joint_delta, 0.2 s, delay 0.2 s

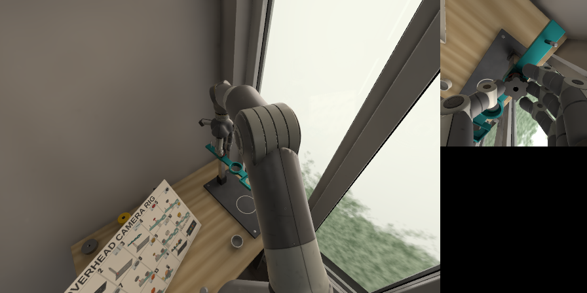R joints -24 35 -10 75 -18 84 1, 665 197 264, 0 0 -100, 98 -19 0, 31, tips 0 -25 176, 30 22 177, 0 29 179, -30 22 177. Torso joints 733. Base. Camera 24 162 831, 76 5 -65, 7 -100 0

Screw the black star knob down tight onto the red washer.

R434514397495561508943485t500503499i500501501m500494498r500501501 B500500500
